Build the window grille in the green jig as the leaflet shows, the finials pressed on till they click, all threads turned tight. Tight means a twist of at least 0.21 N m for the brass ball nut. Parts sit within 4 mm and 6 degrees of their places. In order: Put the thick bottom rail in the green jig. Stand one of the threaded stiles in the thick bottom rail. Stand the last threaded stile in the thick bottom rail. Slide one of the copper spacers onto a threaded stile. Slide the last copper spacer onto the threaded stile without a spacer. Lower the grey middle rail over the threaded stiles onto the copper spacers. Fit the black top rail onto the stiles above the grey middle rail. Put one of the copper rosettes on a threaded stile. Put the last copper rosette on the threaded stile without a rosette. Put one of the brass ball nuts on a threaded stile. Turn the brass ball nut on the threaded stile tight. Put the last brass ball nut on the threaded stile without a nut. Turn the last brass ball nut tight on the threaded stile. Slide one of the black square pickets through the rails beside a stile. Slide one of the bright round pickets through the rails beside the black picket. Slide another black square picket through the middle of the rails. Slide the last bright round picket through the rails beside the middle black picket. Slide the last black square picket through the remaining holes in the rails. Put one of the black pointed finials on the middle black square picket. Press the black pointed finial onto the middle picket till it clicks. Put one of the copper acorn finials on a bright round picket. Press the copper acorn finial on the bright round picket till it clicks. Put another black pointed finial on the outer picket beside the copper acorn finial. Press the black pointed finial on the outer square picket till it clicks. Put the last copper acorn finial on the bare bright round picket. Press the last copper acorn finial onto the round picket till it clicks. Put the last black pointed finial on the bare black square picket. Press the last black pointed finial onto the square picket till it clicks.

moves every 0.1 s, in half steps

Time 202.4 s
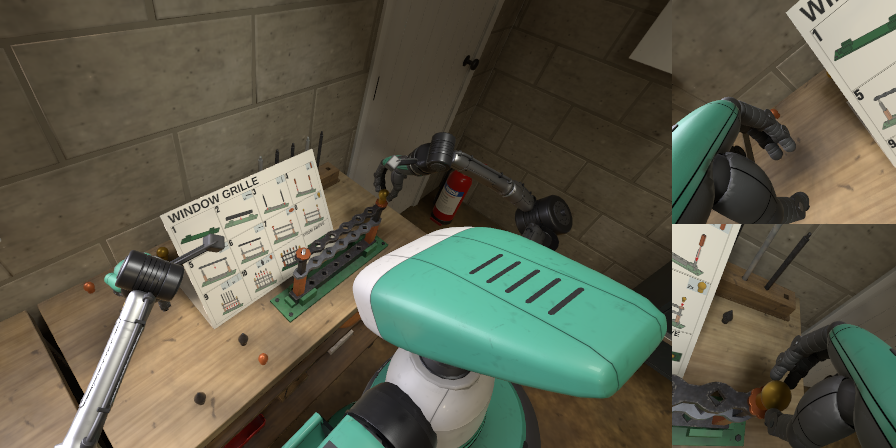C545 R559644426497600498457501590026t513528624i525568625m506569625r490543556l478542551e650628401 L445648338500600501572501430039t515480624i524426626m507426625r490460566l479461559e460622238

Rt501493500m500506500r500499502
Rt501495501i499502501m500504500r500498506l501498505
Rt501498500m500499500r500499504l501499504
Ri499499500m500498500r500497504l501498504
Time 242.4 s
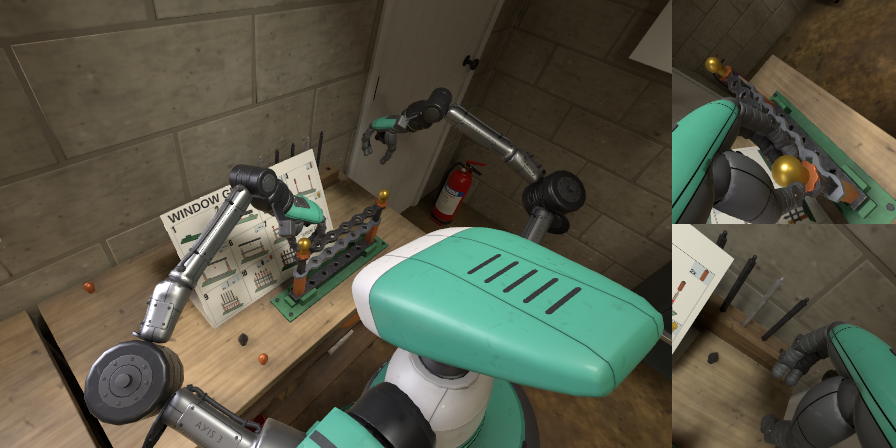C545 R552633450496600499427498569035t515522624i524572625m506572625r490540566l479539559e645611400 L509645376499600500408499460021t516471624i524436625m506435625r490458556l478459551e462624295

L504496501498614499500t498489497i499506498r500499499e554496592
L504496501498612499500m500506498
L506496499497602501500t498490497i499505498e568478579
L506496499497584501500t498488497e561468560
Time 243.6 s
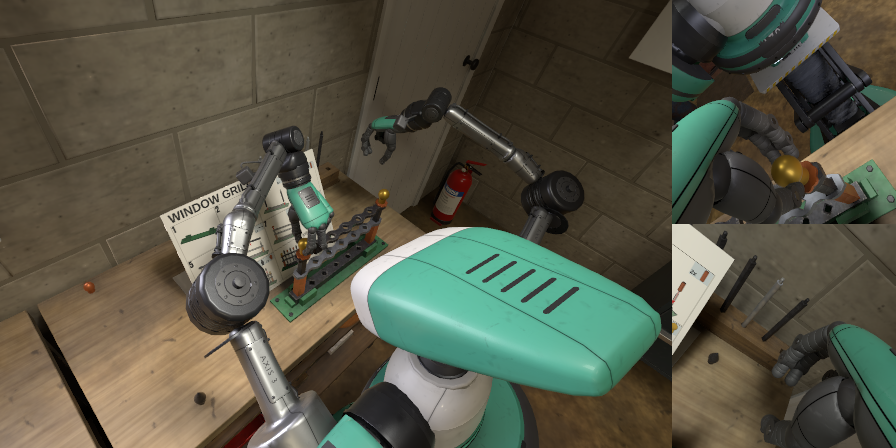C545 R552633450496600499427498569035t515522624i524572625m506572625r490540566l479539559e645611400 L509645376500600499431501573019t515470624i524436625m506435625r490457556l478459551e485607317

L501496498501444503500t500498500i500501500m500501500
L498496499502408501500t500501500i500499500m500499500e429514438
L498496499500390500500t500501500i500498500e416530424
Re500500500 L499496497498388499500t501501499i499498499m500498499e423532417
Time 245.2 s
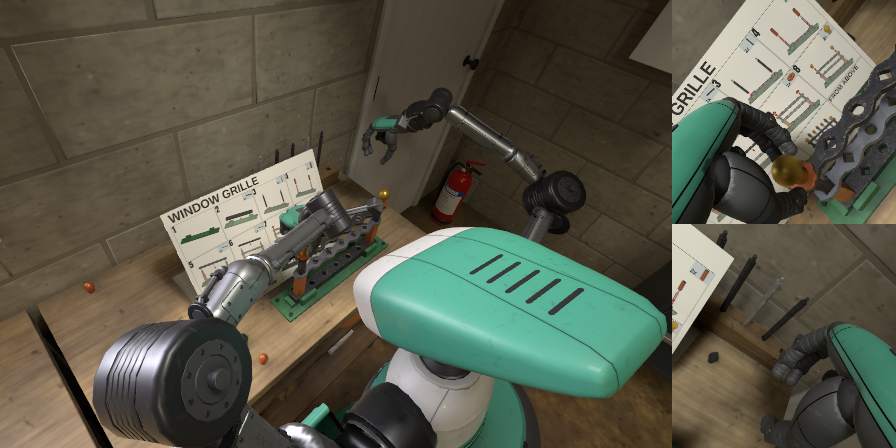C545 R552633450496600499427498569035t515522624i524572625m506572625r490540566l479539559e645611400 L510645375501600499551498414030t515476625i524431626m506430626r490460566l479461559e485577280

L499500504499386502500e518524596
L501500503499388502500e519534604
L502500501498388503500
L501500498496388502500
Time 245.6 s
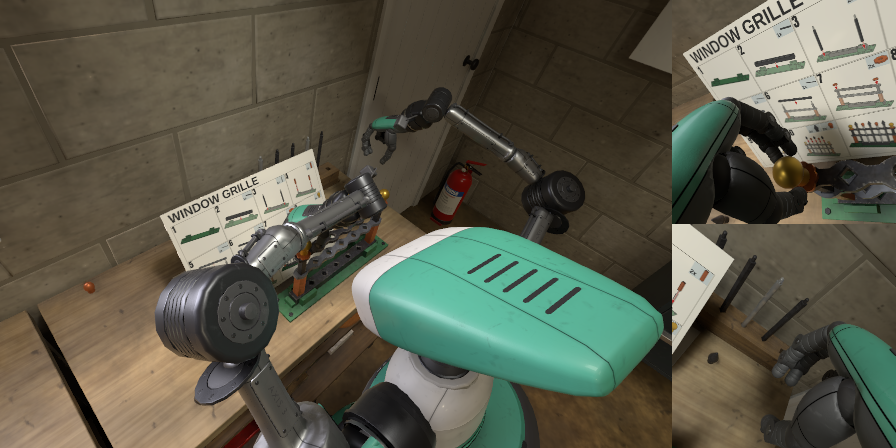C545 R552633450496600499427498569035t515522624i524572625m506572625r490540566l479539559e645611400 L510644376501600500597499477030t515476625i524431626m506430625r490460566l479461559e490582299

L503500499496388502500e544534582
L502500501497388501500e522558582
L498504499497388501500e542534564
L498502499496398502500e568502538
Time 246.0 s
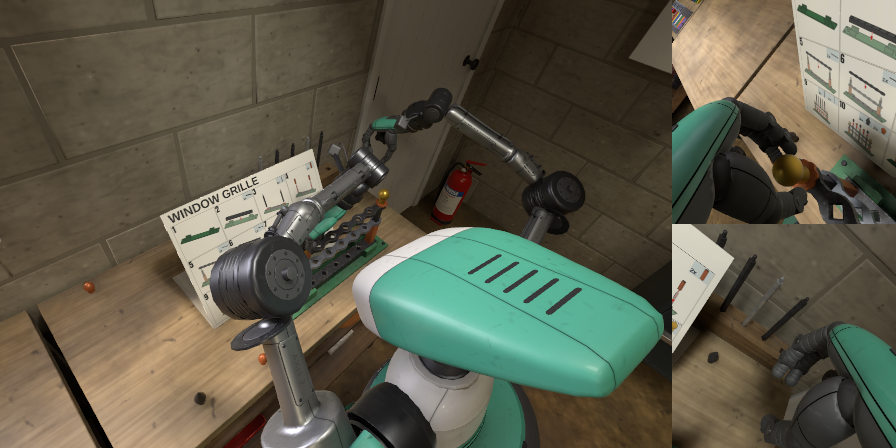C545 R552633450496600499427498569035t515522624i524572625m506572625r490540566l479539559e645611400 L510645376501600499584500554030t515476625i524431626m506430625r490460566l479461560e499589314

L502496501499438502500e555490518
L503496499
L498498499500498500500
hold
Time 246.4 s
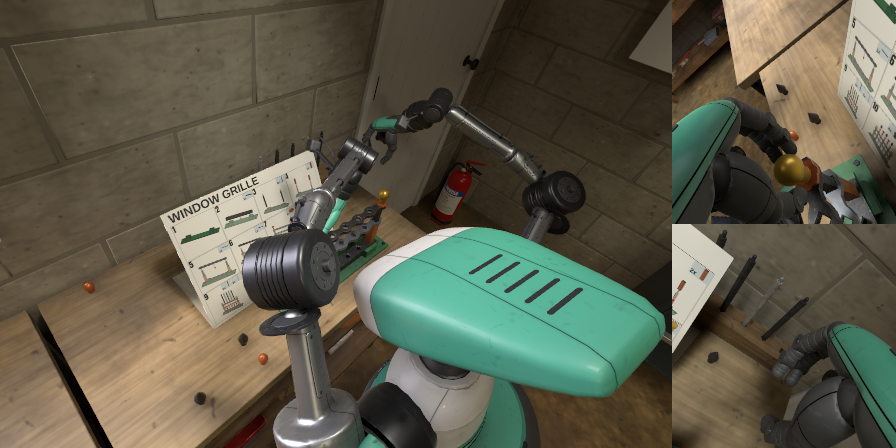C545 R552633450496600499427498569035t515522624i524572625m506572625r490540566l479539559e645611400 L510644376500600499566501575030t515476625i524431626m506430625r490460566l479461560e506588316

L498502499500510500500t500495500i500505500m500503500
L501502496498550499500m500505500e457506486
L502500494499590497500t500498500i500502500m500502500e417522476
L498496496501608498500t500492498i499504499m500503499l500500499e424504456
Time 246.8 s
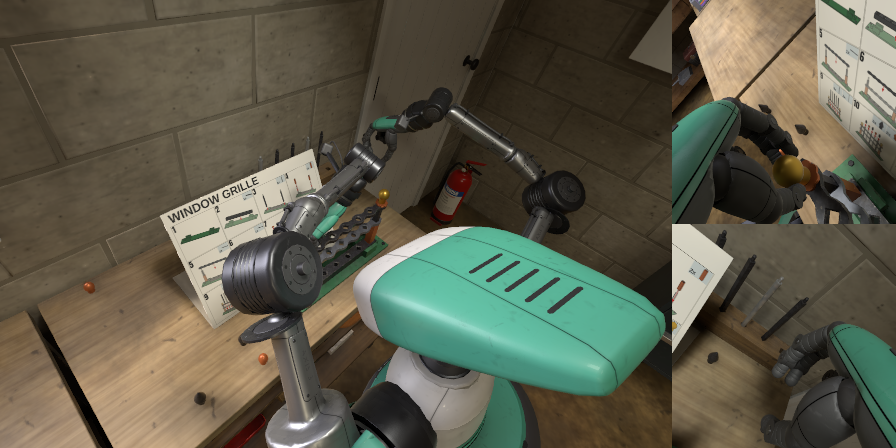C545 R552633451496600499427498569035t515522624i524572625m506572625r490540566l479539559e645611400 L510645376500600498587501550023t515472625i524434626m506434625r490460566l479461560e497590313

L497496498503610499500t501487496i499506498m500504498r500500497l500500497e443482438
L501496498503610499500t501486496i499507498m500505498
L502496497501610498500t500486496m500505498r500500497l501500497
L499496497501610498500t499486496i499508498m500506498r500500497l501499498
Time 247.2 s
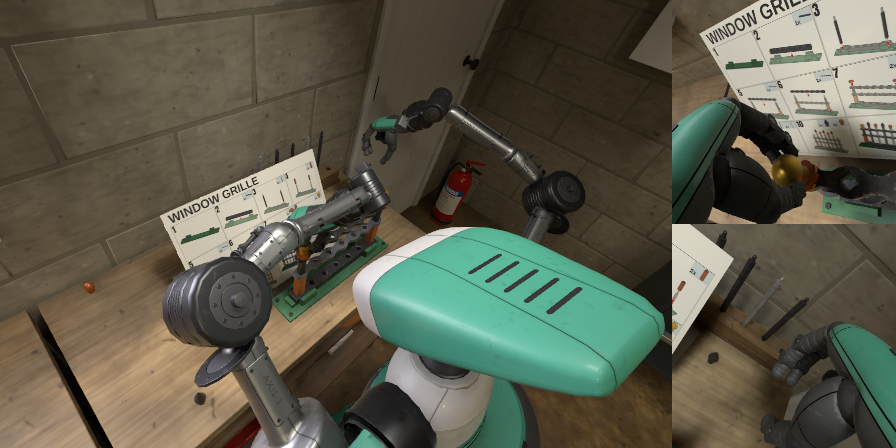C545 R552633450496600499427498569035t515522624i524572625m506572625r490540566l479539559e645611400 L510645375500600498596499473020t516470624i524435625m506435625r490460563l479461556e484588301

L499496497501610498500r500500497l501499498
L499496497501610498500t499487496i499507498m500505498r500500497l500500498
L499496497501610498500t499488496i499506498r500500497l500500498e430554432
L498496499501610498500t499490497m500504499l500500498
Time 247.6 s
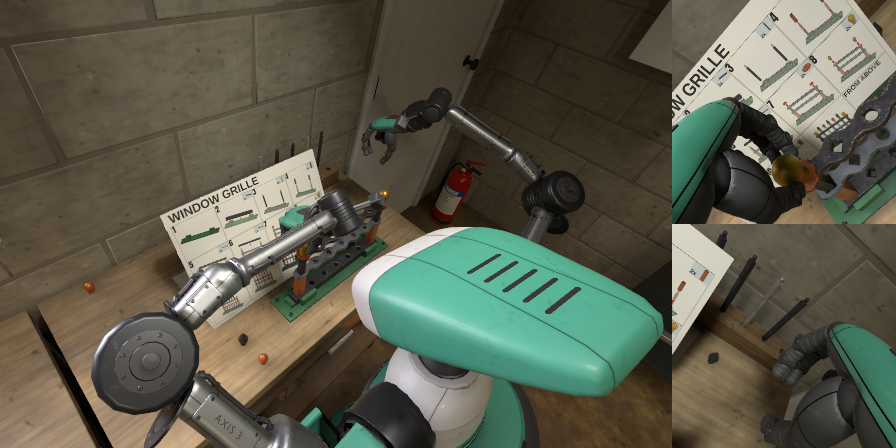C545 R552633450496600499427498569035t515522624i524572625m506572625r490540566l479539559e645611400 L510645375499600498547498412020t516470624i524435625m506435625r491460559l479460554e469598287

L498494499502610497500i499505499r500499498l500499498
L498494499502610497500i499506499
L497494501502610497500t499489497r499499499l500499499e472568498
L497496501499610497500
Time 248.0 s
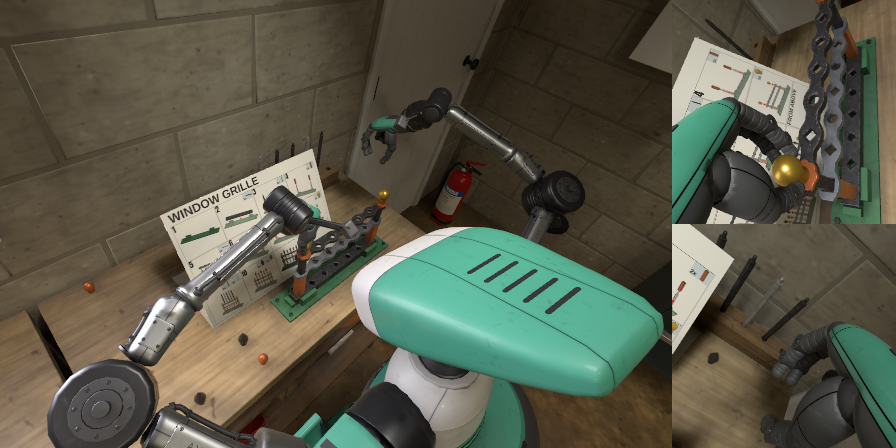C545 R552633450496600499427498569035t515522624i524572625m506572625r490540566l479539559e645611400 L509645375499600499470498405021t516470624i523435626m506434625r490459557l479459552e460613282

L497496501499610497500t499491498r499499499l500499499
L499496502501612496500t499493498i500505498m500504498e508552563
L500496500499612494500t499494499m500503499r500498499
L502496501498612496500t499495499i500504499m500502499r500499500
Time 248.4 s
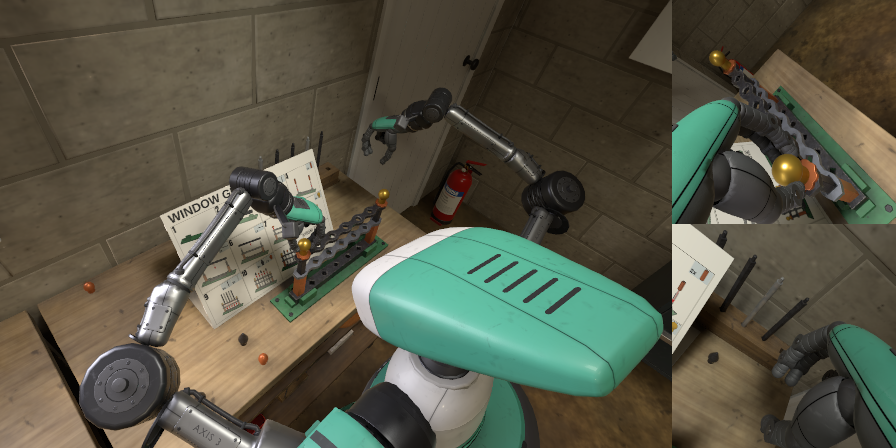C545 R552633450496600499427498569035t515522624i524572625m506572625r490540566l479539559e645611400 L509645375499600499411499455021t516470624i524434625m506434625r490458556l478458551e461624293

L503496499498612499500t499494499i499505499m500504499l500500501e550500591
L503496499500612500500t499493498
L504496498500606500500t500494498e565476579
L504498498499588497500t500495499i499504499m500503499e558468561
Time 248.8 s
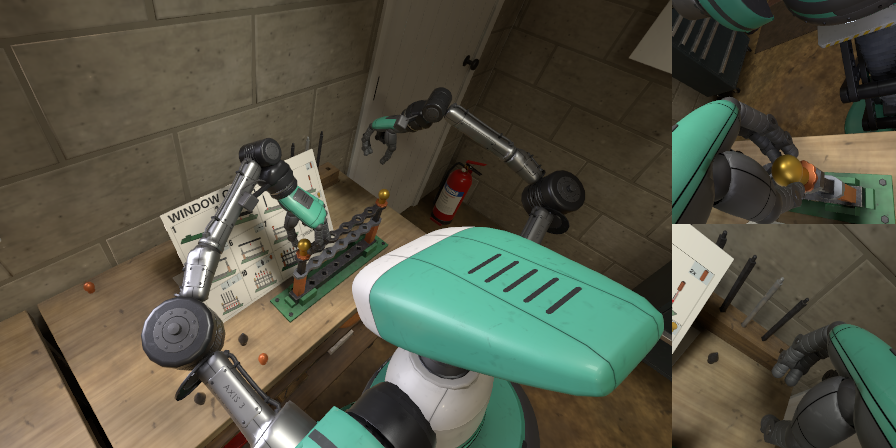C545 R552633450496600499427498569035t515522624i524572625m506572625r490540566l479539559e645611400 L509645375500600499405500532021t515470624i524435626m506434625r490458557l478458552e472623311

L503496499500572500500t500496499i500502499m500501499r500500501l501501501e553450540
L503498499502564501500m500502499r500501502l501501502e554422524
Re500502500 L501498498502550501500r500501502e553414511
L500496500t500493498i499504499m500503499
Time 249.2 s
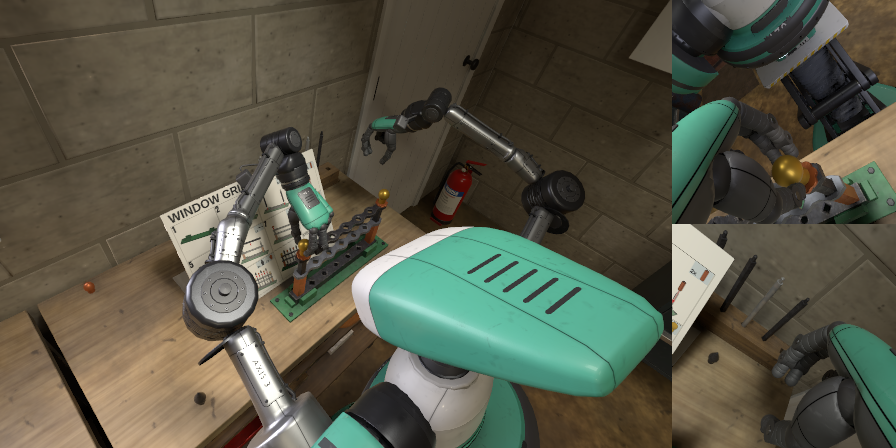C545 R552633450496600499427498569035t515522624i524572625m506572625r490540566l479539559e645611400 L509645375500600499430501571022t516471625i524435625m506434625r490458559l478459553e483609317

L500496500500506500500t500492498r500499499l500500499
hold
Lt499491498i499505499r500499498l500499498
Lm500504499r500499498
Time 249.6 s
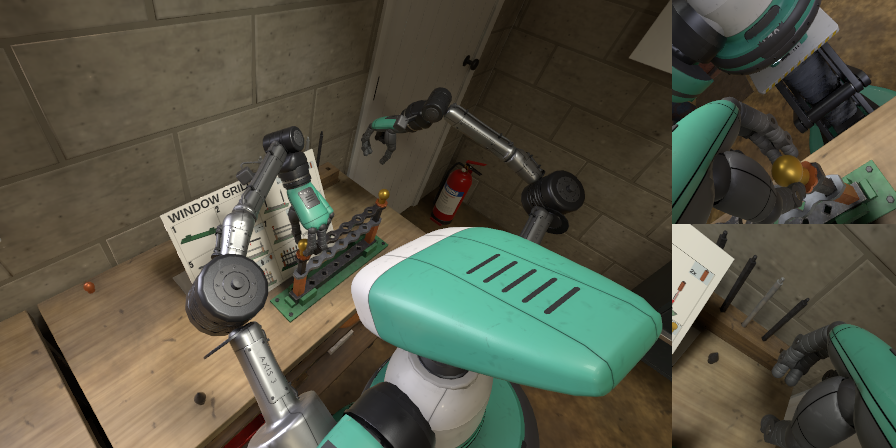C545 R552633450496600499427498569035t515522624i524572625m506572625r490540566l479539559e645611400 L509645376500600499431501573021t516471624i524435625m506434625r490457557l478459552e484608317

hold
L501494498t500493498m500503499
Lt500494498i500503499m500502499
L501494498t500495499r500501501l501501501
Lr500501502
Lt499494499l501501502
L501494498500496500500t500495498l500500501e502490494
L501494498500460500500t500498500i500501500m500501500r500500499l500499500e476492474
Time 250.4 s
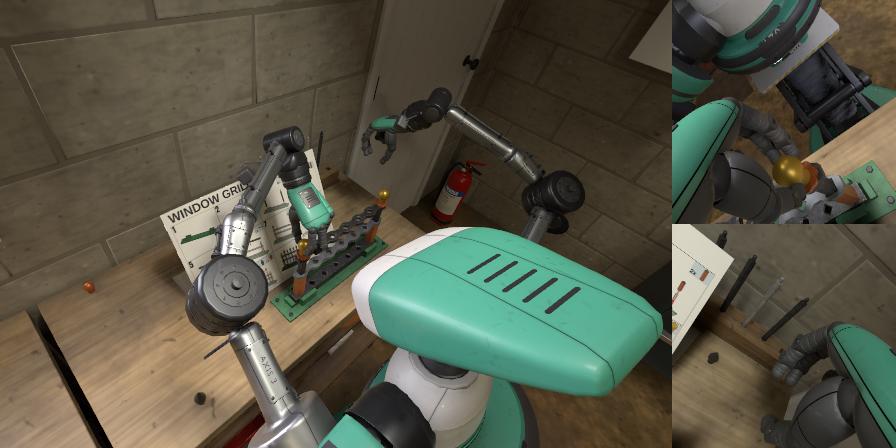C545 R552633450496600499427498569035t515522624i524572625m506572625r490540566l479539559e645611400 L509645376500600499431501572022t516471625i524435625m506434625r490458558l479459553e484607317

L499494497499418502500t500501500i500499500m500499500l500500499e440508446
L498496496500394500500t500501500m500499500l500500499e417530430
Re500500500 L498496496500390500500t501501500i500498500m500498500e419536419
L498500499500388500500t501501500i500497500m500498500
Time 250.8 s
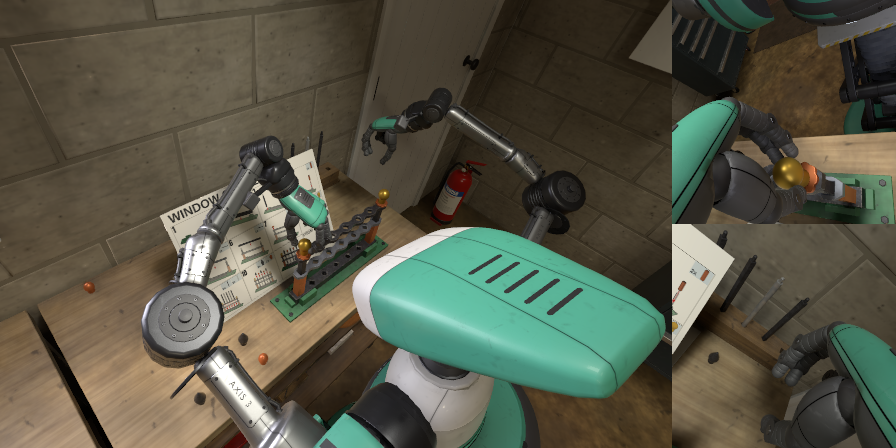C545 R552633450496600499427498569035t515522624i524572625m506572625r490540566l479539559e645611400 L509645375499600498401500514026t515474625i524434625m506432626r490458557l478459552e470611304

L500498500500388500500t500502500m500498500
L501500498502388501500m500499499e469466402
L501500498502388501500
L501498498502388501500t500501500r500500501l500500501e507434418
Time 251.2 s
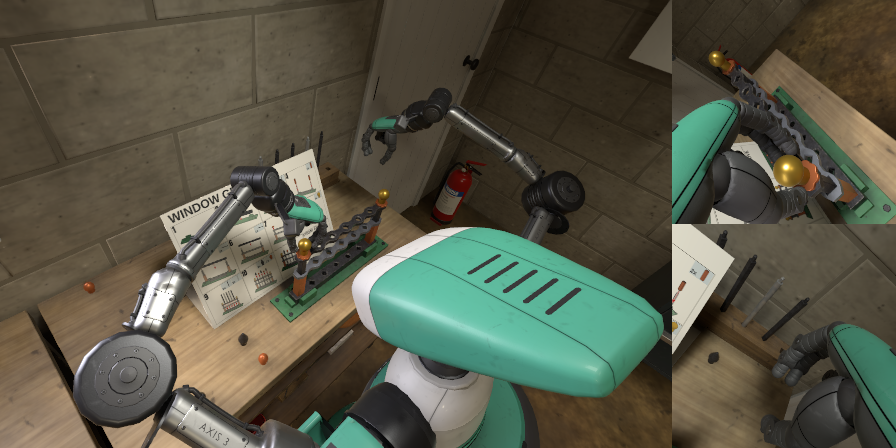C545 R552633450496600499427498569035t515522624i524572625m506572625r490540566l479539559e645611400 L509645375499600498422498438030t516475625i524431626m506430625r490458557l478459552e464606285

L501498498502390501500
L503500499502392501500e553402449
L503500499502394501500
L503500499500394500500
